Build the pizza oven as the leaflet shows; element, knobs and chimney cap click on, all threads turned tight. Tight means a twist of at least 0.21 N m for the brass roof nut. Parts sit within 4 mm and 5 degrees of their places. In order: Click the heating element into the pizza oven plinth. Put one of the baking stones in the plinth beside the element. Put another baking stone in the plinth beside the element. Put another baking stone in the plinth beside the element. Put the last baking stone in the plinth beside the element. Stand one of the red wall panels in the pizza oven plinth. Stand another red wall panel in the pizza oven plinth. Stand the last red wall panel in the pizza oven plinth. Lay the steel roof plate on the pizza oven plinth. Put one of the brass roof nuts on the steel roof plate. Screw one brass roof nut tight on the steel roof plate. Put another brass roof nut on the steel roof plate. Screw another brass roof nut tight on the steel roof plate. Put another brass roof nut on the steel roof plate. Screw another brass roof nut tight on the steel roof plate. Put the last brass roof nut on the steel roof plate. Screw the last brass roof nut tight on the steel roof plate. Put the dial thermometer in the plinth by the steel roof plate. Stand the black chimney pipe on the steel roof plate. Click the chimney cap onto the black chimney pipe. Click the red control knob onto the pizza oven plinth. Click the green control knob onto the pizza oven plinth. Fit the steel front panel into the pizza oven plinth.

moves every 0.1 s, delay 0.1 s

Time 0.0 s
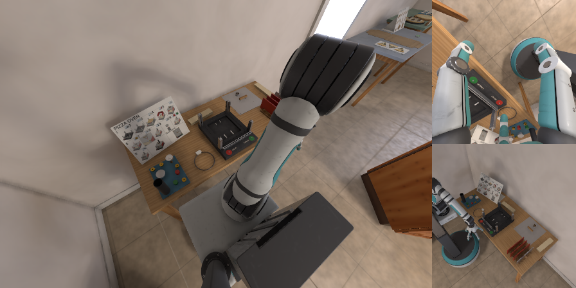C555 R592657366500600500415500447158t500410647i585472647m553573647r447573647l415472647e542530305

hold
R500499500i502499499l498499499
Ri510497495l490497495
Ri519494489l481494489
Ri518494489l482494489
Ri516495489l484495489
Ri512496491l488496491
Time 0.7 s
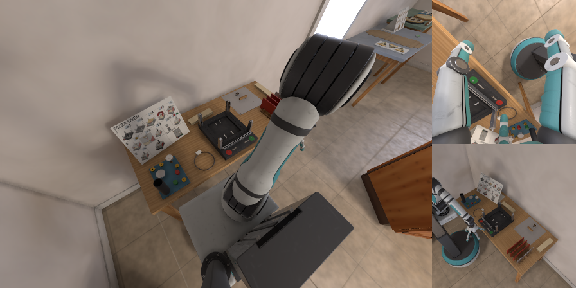C555 R592657366500600500415500447158t500410647i603467637m553573647r447573647l397467637e542530305

Ri507498494l493498494
R499500499i504499496l496499496
hold
R500495500
R500489500
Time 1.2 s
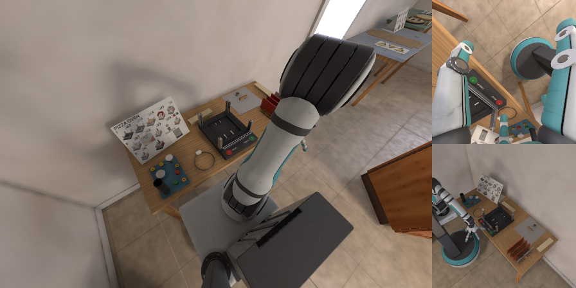C555 R592657366500600500415500447158t500410647i612464629m553573647r447573647l388464629e542530305

R494480501t500504500m498497500r502497500
R484471502t500507500m496494500r504494500
R470473504500499500500t500510500m494492500r506492500
R455485507t500511500m494492500r506492500
R444496508500498500500t500509500m494491500r506491500
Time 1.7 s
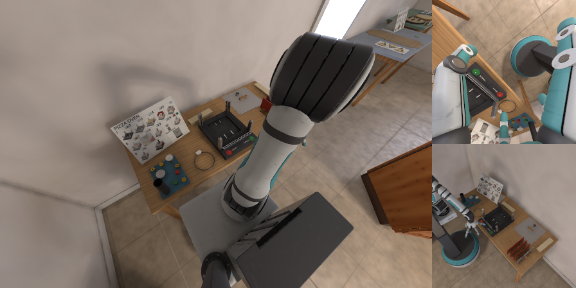C555 R583646368500600500415500447146t500419647i612464629m548566647r452566647l388464629e535528299

R440503508t500507500m494491500r506491500
R438506506500498501500t500505500m494491500r506491500
R438508504500498501500t500505500m493491500r507491500
R438508503500498501500t500506500m493491500r507491500
R438507501500498501500t500507500m493491500r507491500
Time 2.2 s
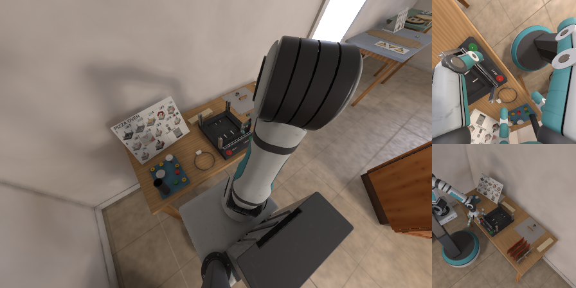C555 R551648371501600500417501444118t500430647i612464629m538552647r462552647l388464629e527526293

R438507499500497501500t500508500m493491500r507491500
R438508497500497501500t500508500m493491500r507491500
R438508494500498501500t500508500m493491500r507491500
R438508492500498501500t500508500m493490500r507490500
R439508490500497501500t500509500m493490500r507490500
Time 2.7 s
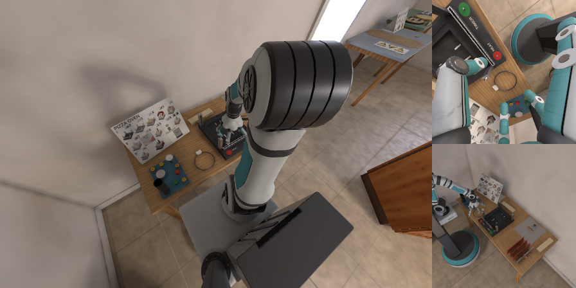C555 R517652370501600500420501441088t500442647i612464629m528539647r472539647l388464629e523526291

R439508488500496502500t500510500m493490500r507490500
R440508485500497502500t500510500m497495500r503495500
R441508482500497501500t500511500m497496500r503496500
R442508480500497501500t500511500
R442508478500497501500t500502499m498498499r502498499
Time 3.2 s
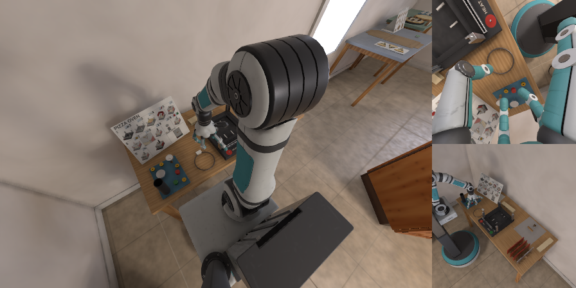C555 R485657362501600500423501436061t500457647i612464629m521529647r479529647l388464629e519526294

R443508475500497501500t500510497i499500501m494492497r506492497l501500501
R444508473500496501500t500503500i501500500m500500499r500500499l499500500
R446509470499496502500t500504500m501501500r499501500
R447508468499497502500t500503500i499500501m500499500r501499500l501500501
R449508466500497501500t500501500i499500501m502502501r498502501l501500501
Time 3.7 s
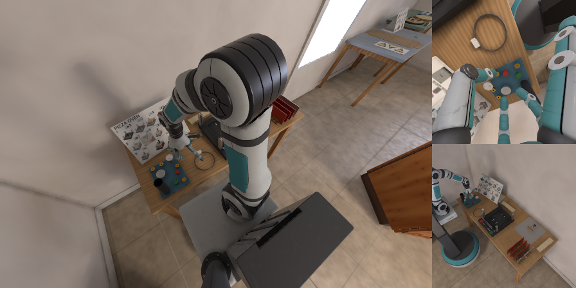C555 R455661348501600500427501431052t500464646i614463628m519527646r481527646l386463628e509528297

R450508464500497501500
R452508462499497501500t500499501
R454507460499497501500
R455507458499497501500
R456507456499497501500
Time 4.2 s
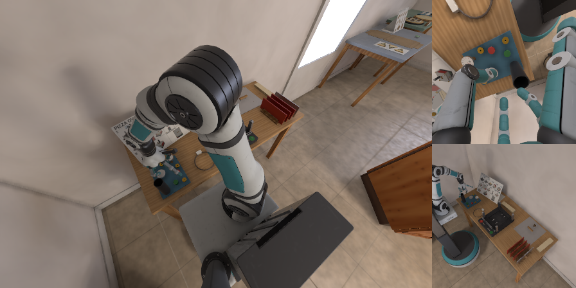C555 R428665328501600500431501427054t500465647i613463629m521528647r479528647l387463629e496531297

R458508455500497501500
R460508453
R461507452499498501500
R463506451499497501500
R464507450
